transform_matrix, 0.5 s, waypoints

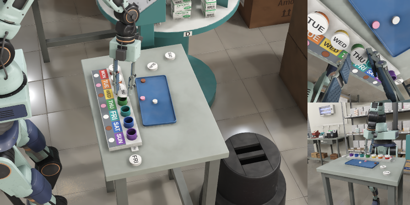R 422 5 75, -14 -26 -96, 85 -52 1, 39. Camera 226 -1313 1329, 16 69 -71, 97 -24 -1
matrix: 0.498 0.855 -0.145 0.422 0.816 -0.519 -0.257 0.005 -0.294 0.010 -0.956 0.075; gripper: 0.039

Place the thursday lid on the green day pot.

matrix: 0.491 0.859 -0.145 0.421 0.822 -0.512 -0.251 0.007 -0.290 0.004 -0.957 0.069; gripper: 0.031
